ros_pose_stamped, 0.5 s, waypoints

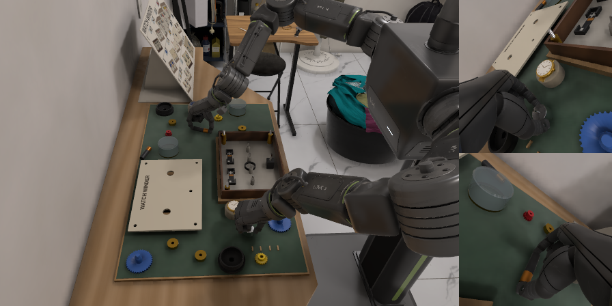R 572 -210 843, 0 0 -100, 94 -34 0, 31, tips 13 8 104, 12 66 105, 6 37 60, -9 33 53, -17 33 48. L 457 179 848, 0 0 -100, -94 35 0, 11, tips 12 -22 104, 13 -55 106, 5 -37 58, -8 -34 52, -17 -33 47. Base. Camera 552 685 1539, -6 -74 -67, -100 6 3
right_pose: {position: {x: 0.5716, y: -0.2100, z: 0.8429}, orientation: {x: -0.817, y: -0.576, z: 0.001, w: 0.001}}
right_gripper: {position: 0.0311}
right_thumb: {thumb_x: 0.0127, thumb_y: 0.0080, thumb_z: 0.1042}
right_index: {index_x: 0.0123, index_y: 0.0665, index_z: 0.1052}
right_middle: {middle_x: 0.0057, middle_y: 0.0368, middle_z: 0.0597}
right_ring: {ring_x: -0.0086, ring_y: 0.0334, ring_z: 0.0529}
right_little: {little_x: -0.0175, little_y: 0.0325, little_z: 0.0477}
left_pose: {position: {x: 0.4570, y: 0.1790, z: 0.8485}, orientation: {x: 0.571, y: -0.821, z: -0.001, w: 0.001}}
left_gripper: {position: 0.0110}
left_thumb: {thumb_x: 0.0125, thumb_y: -0.0225, thumb_z: 0.1042}
left_index: {index_x: 0.0129, index_y: -0.0552, index_z: 0.1055}
left_middle: {middle_x: 0.0054, middle_y: -0.0369, middle_z: 0.0577}
left_ring: {ring_x: -0.0083, ring_y: -0.0336, ring_z: 0.0522}
left_little: {little_x: -0.0175, little_y: -0.0329, little_z: 0.0471}
base: {forward: 0.0000, left: 0.0000, turn_left: 0.000}

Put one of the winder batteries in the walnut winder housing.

right_pose: {position: {x: 0.5716, y: -0.2102, z: 0.8447}, orientation: {x: -0.817, y: -0.576, z: 0.001, w: 0.001}}
right_gripper: {position: 0.0159}
right_thumb: {thumb_x: 0.0128, thumb_y: 0.0166, thumb_z: 0.1036}
right_index: {index_x: 0.0135, index_y: 0.0587, index_z: 0.1045}
right_middle: {middle_x: 0.0057, middle_y: 0.0369, middle_z: 0.0542}
right_ring: {ring_x: -0.0085, ring_y: 0.0338, ring_z: 0.0498}
right_little: {little_x: -0.0169, little_y: 0.0336, little_z: 0.0450}
left_pose: {position: {x: 0.4571, y: 0.1790, z: 0.8485}, orientation: {x: 0.571, y: -0.821, z: -0.001, w: 0.001}}
left_gripper: {position: 0.0000}
left_thumb: {thumb_x: 0.0130, thumb_y: -0.0310, thumb_z: 0.1024}
left_index: {index_x: 0.0139, index_y: -0.0471, index_z: 0.1035}
left_middle: {middle_x: 0.0054, middle_y: -0.0369, middle_z: 0.0559}
left_ring: {ring_x: -0.0083, ring_y: -0.0335, ring_z: 0.0496}
left_little: {little_x: -0.0176, little_y: -0.0329, little_z: 0.0446}
base: {forward: -0.0001, left: -0.0001, turn_left: 0.000}
